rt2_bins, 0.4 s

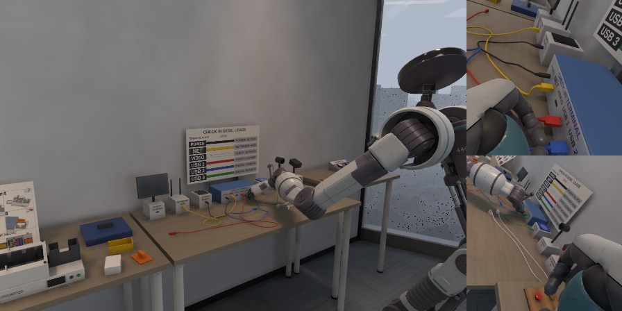R 593 -492 1087, 16 11 -98, 60 78 18, 9, tips 24 37 133, 26 80 135, 8 54 93. L 945 278 828, 75 -5 -66, 10 -98 18, 0, tips 22 -47 132, 28 -65 134, 9 -55 80. Base. Camera -479 1378 1425, 81 -55 -18, -56 -83 0

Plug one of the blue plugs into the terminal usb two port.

0 128 128 128 128 128 128 235 128 128 128 128 128 128 128 128 128 127 128 128 128 128 128 226 128 142 132 125 110 131 128 128 133 128 128 128
